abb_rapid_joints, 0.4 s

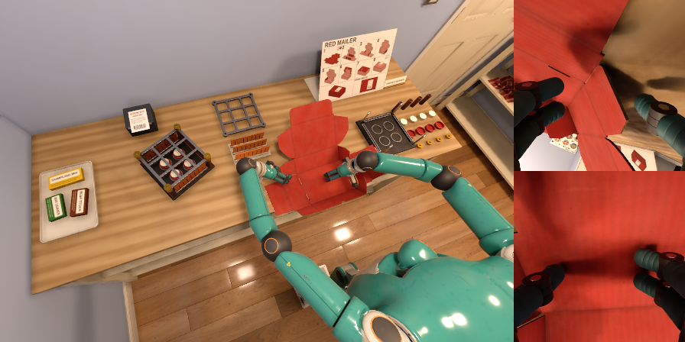R joints 72 32 -60 87 61 -88 -26, 516 -54 21, 18 3 -98, -2 100 3, 59, tips 0 -39 145, 12 37 146, -12 37 146. L joints 67 37 -38 37 106 -85 -153, 594 185 41, -3 -73 -68, 90 28 -34, 59, tips 0 39 145, 12 -37 147, -12 -38 147. Torso joints 482. Base. Camera 274 500 974, 35 -21 -91, -34 -94 8
T_ROB_R: MoveAbsJ [72.0,32.0,-60.2,87.1,61.1,-87.8,-26.1], vmax, fine, tool0;
T_ROB_R: g_MoveTo 58.6;
T_ROB_R: Set_thumb [0.0,-38.5,145.3];
T_ROB_R: Set_index [11.5,37.0,146.4];
T_ROB_R: Set_middle [-11.5,37.3,146.4];
T_ROB_L: MoveAbsJ [66.8,37.5,-37.8,37.1,106.3,-85.1,-153.4], vmax, fine, tool0;
T_ROB_L: g_MoveTo 59.3;
T_ROB_L: Set_thumb [0.0,38.8,144.9];
T_ROB_L: Set_index [11.5,-37.5,146.6];
T_ROB_L: Set_middle [-11.5,-37.7,146.7];
Set_torso [482.0];
Set_base [0.0,0.0,0.0];

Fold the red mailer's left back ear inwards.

T_ROB_R: MoveAbsJ [72.0,31.4,-61.3,86.4,60.2,-87.9,-25.7], vmax, fine, tool0;
T_ROB_R: g_MoveTo 63.6;
T_ROB_R: Set_thumb [0.0,-38.2,145.3];
T_ROB_R: Set_index [11.5,45.7,148.5];
T_ROB_R: Set_middle [-11.5,37.6,146.4];
T_ROB_L: MoveAbsJ [59.2,44.2,-38.0,63.9,108.0,-80.8,-136.1], vmax, fine, tool0;
T_ROB_L: Set_thumb [0.0,38.9,145.9];
T_ROB_L: Set_index [11.5,-37.5,146.5];
T_ROB_L: Set_middle [-11.5,-38.2,146.9];
Set_base [0.0,0.1,0.0];
